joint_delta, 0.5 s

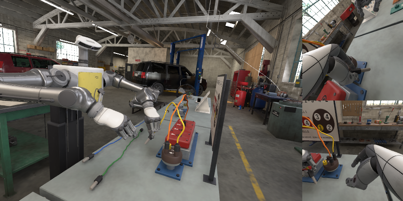R joints 34 89 -36 110 -98 32 -123, 600 -309 213, 19 56 -80, 98 -18 10, 22, tips 14 24 134, 16 78 135, 7 47 80, -11 44 71. L joints 70 28 -72 108 36 -66 53, 632 -113 141, 16 -3 -99, -71 70 -14, 2, tips 16 -36 133, 17 -61 135, 7 -48 68, -11 -46 60. Torso joints 739. Base. Camera 871 -805 461, -34 92 -18, 93 36 8

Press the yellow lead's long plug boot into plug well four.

R500500500500501501500499t500500500i500500500m500500500r500500500 L575590474493522520321498t503468486i506531484m500500500r500500500 B500500500
